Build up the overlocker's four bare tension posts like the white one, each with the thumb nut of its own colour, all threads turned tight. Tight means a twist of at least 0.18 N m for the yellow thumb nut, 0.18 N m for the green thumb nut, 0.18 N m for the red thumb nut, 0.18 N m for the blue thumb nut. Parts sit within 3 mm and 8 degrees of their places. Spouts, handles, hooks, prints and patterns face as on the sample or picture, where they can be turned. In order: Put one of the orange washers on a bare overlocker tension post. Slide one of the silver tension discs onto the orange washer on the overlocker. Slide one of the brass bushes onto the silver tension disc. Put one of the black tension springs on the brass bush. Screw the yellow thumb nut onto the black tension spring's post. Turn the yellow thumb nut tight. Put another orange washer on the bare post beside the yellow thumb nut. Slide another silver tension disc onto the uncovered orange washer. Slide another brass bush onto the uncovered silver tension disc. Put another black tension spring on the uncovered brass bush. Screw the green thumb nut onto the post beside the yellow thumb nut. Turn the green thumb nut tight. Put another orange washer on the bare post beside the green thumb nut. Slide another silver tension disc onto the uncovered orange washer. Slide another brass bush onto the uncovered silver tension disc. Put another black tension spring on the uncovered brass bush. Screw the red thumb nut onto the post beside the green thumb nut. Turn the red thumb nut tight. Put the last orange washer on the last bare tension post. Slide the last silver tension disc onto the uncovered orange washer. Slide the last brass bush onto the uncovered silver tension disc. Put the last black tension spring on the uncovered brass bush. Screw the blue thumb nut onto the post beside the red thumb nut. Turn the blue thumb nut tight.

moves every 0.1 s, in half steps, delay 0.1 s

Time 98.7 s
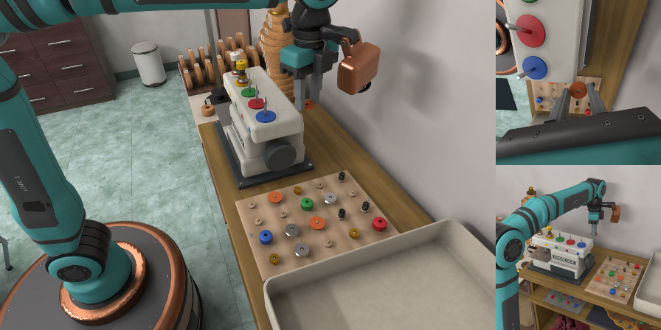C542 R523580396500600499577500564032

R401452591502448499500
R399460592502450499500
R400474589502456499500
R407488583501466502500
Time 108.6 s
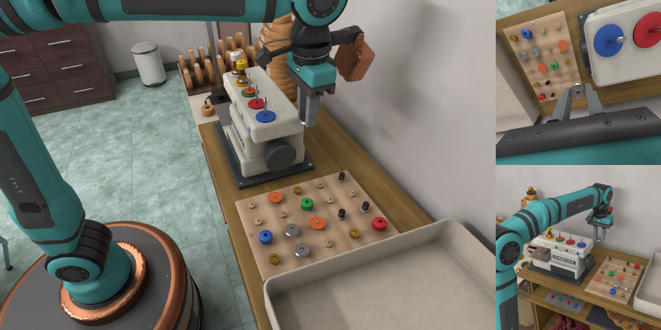C542 R522583386500600500471500596026

R420446603
R419456606
R417464606
R418474604
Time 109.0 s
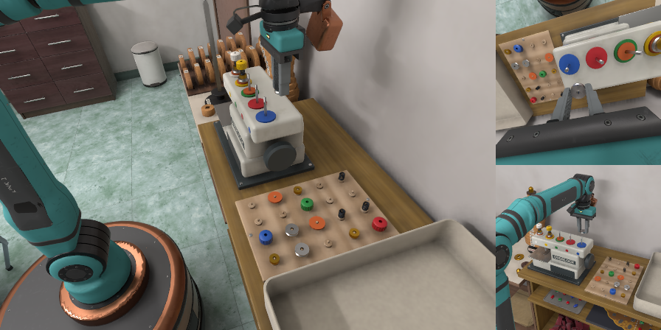C542 R510574402500600500471501596026

R421486601
R435498585
R452508562
R471512536
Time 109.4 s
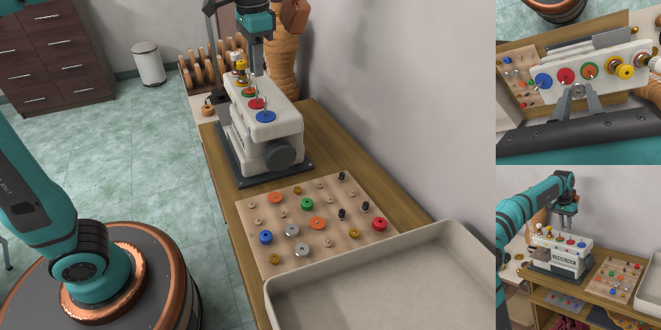C542 R498572417500600500471501596026

hold
hold
R496500501
hold
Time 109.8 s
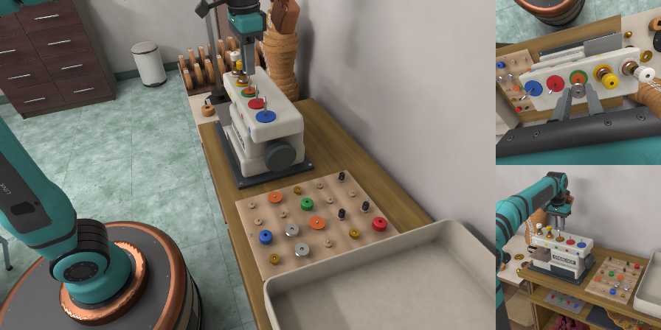C542 R496574421500600500471500596026

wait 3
R499498498
hold
hold
R499502498
R499506498
R499510498
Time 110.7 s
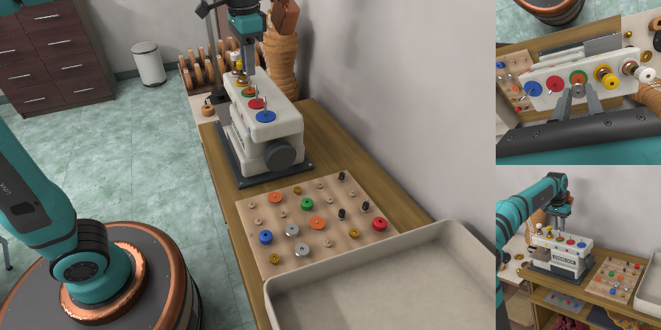C542 R496575421500600500471500596026

R497512499
R497520499
R497530499
R497540499
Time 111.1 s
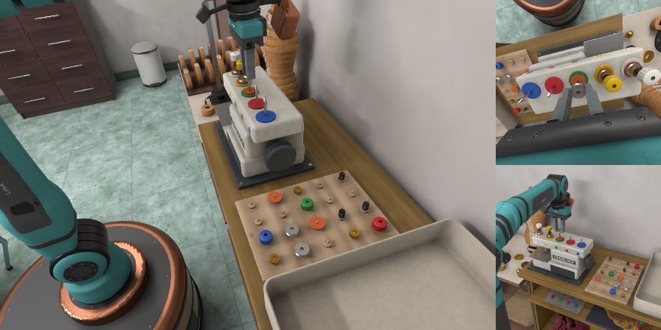C542 R496578421500600500471500596026

R497546499
R500542500
R500532500
R500518500
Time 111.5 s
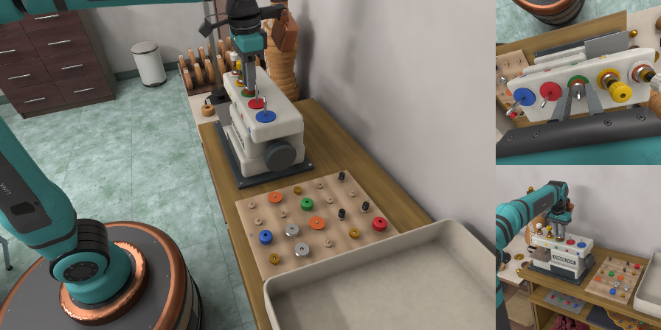C542 R496585421500600500471500596026

R497508499500500500510
R497502499500500500508
hold
hold
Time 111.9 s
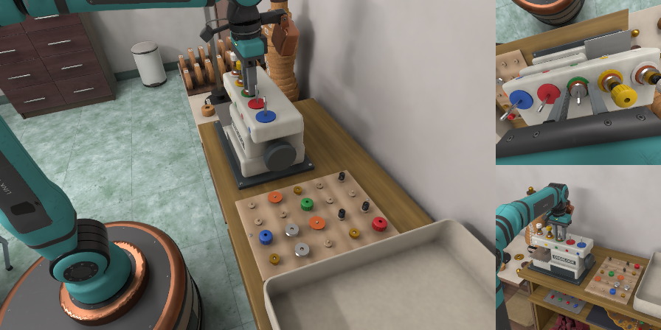C542 R496586421500600500471500596034

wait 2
R499484498
R499468498
R499440498
R497418492
R500414470
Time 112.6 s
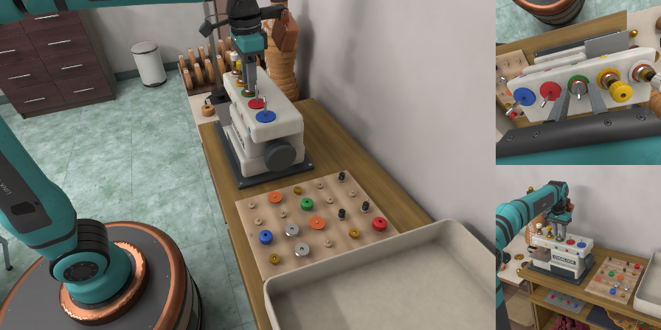C542 R496581421500600500471500596034

R504424439500498500495
R506448404500496500500
R507470378500494500500
R509494365500492500500
